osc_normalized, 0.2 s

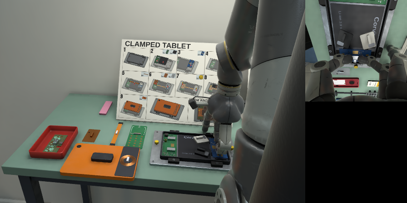R 403 -195 25, 0 0 -100, 89 -45 0, 12, tips 0 -21 159, 30 96 176, 0 14 161, -30 106 172. Base. Camera -76 219 476, 82 -33 -46, -37 -93 2

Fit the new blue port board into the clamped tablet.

[-0.001, 0.003, -0.026, 0.000, 0.000, 0.000, 1.00, 0.000, 0.000, 0.000, 0.000, 0.000, 0.000, 0.000, 0.000, 0.000, 0.000, 0.000, 0.000, 0.000, 0.000, 0.000]
